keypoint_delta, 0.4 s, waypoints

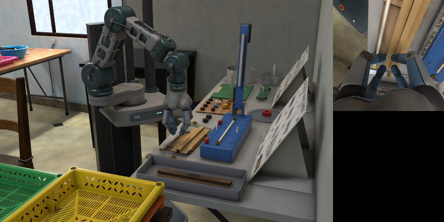R 32 531 1290, 0 100 -1, 56 -1 -83, 26, tips 0 -22 158, 22 0 158, 0 23 158, -22 0 157. Base. Camera 613, -1 33 94, 100 2 0

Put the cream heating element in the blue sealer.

R492513574512501513492501493t500500500i500500500m500501500r500500500 B500500500
